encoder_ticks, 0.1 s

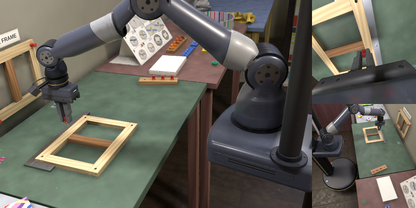R joints -25 62 48 0 70 105, 614 259 86, 0 -1 -100, 99 17 -1, 13. Torso joints 541. Base. Camera -142 884 615, 48 -74 -47, -85 -52 -5
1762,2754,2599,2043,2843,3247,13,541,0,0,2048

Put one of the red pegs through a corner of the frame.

1707,2805,2496,2046,2894,3301,0,541,0,0,2048
